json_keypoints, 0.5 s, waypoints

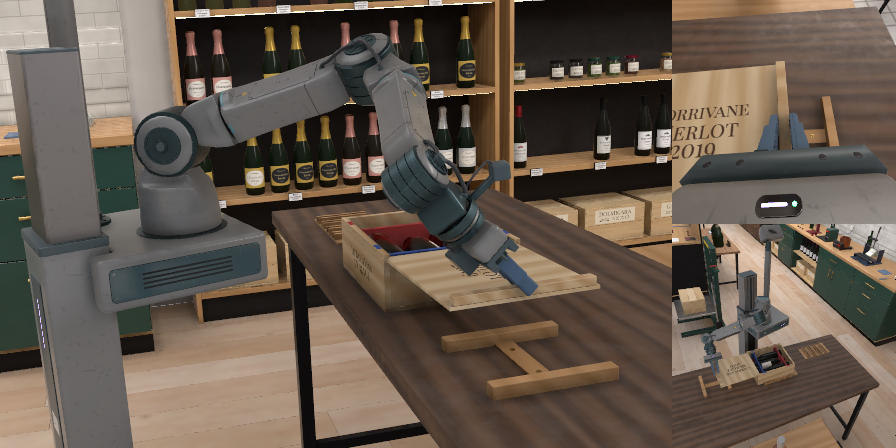R 339 -597 933, 67 -18 -72, -25 -97 2, 15. Base. Camera -412 -1408 1306, 48 84 -25, 86 -50 -5
{"arm": {"points": [259.3, -575.1, 1019.6, 343.7, -580.0, 932.6, 334.9, -614.4, 933.2]}, "base": [0.0, 0.0, 0.000]}

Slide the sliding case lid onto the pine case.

{"arm": {"points": [306.7, -387.8, 1021.4, 388.9, -399.5, 934.2, 383.5, -419.3, 934.2]}}
